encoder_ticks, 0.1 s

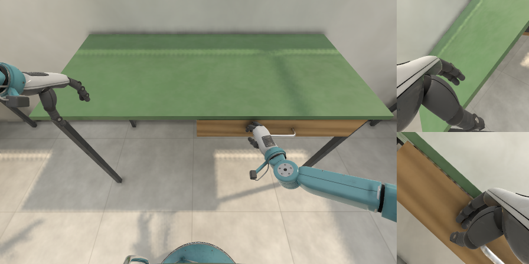R joints 45 47 -83 93 124 44 -60, 562 -203 719, 63 14 -76, 75 15 65, 19, tips 15 29 125, 21 64 125, 4 62 125. L joints 75 79 -65 117 71 -59 27, 500 343 933, 0 0 -100, -97 26 0, 80, tips 15 1 124, 22 -94 125, 4 -94 125. Torso joints 244. Base. Head 0 54. Camera 166 0 1288, 58 0 -81, 0 -100 0
2561,2578,1100,3105,3458,2551,1370,19,15,29,125,21,64,125,4,62,125,2907,2945,1309,3384,2850,1380,2352,80,15,1,124,22,-94,125,4,-94,125,244,0,0,2048,2048,2666

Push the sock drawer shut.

2569,2576,1101,3097,3467,2540,1367,27,15,29,125,21,64,125,4,77,128,2906,2941,1308,3381,2849,1380,2352,80,15,1,124,22,-94,125,4,-94,125,244,0,0,2048,2048,2666
